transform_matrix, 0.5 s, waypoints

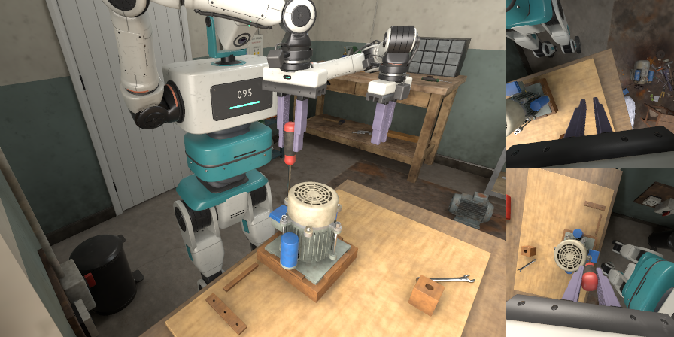R 366 -19 329, 0 0 -100, -96 -27 0, 28. L 396 293 269, 0 0 -100, -1 100 0, 18. Base. Camera 806 -425 597, -72 49 -49, 57 82 -2
right matrix: 0.272 -0.962 0.003 0.366 -0.962 -0.272 -0.002 -0.019 0.003 -0.002 -1.000 0.329; gripper: 0.028
left matrix: -1.000 -0.011 0.000 0.396 -0.011 1.000 0.000 0.293 0.000 0.000 -1.000 0.269; gripper: 0.018
base: 0.000 0.000 0.000

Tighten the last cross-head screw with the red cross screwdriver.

right matrix: 0.912 -0.411 -0.002 0.367 -0.411 -0.912 -0.003 -0.019 0.000 0.004 -1.000 0.333; gripper: 0.000
